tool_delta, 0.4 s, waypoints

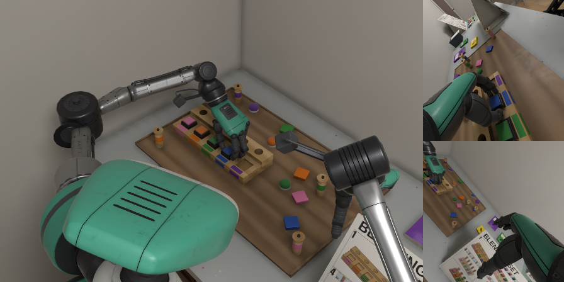R 210 649 542, 0 100 0, 52 0 85, 96, tips 15 -12 123, 21 106 124, 4 106 125, -13 107 122, -28 104 102. L 27 959 997, 1 100 0, -68 1 73, 33, tips 15 -22 124, 24 -70 125, 6 -71 125, -10 -42 59, -22 -41 53. Base. Camera 1009, -1 68 73, 100 2 0

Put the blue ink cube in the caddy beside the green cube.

R500500500 L490506461500500492514t500507500i500493500m500493500r500502503l500500502 B500500500
